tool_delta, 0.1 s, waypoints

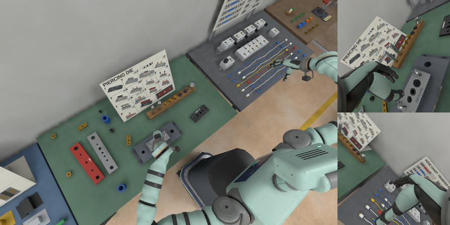R 635 660 497, 0 100 0, -60 0 80, 81, tips 13 -10 103, 20 89 104, 5 90 105. L 10 862 177, -1 100 0, 29 0 -96, 28, tips 12 -19 104, 20 -60 106, 5 -60 106. Base. Camera 1844, 8 93 36, 100 -8 0

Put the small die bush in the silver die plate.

R499500500500500500500t500500500i500500500m500500500 L502501500500500499501t500500500i500500500m500500500 B502503500
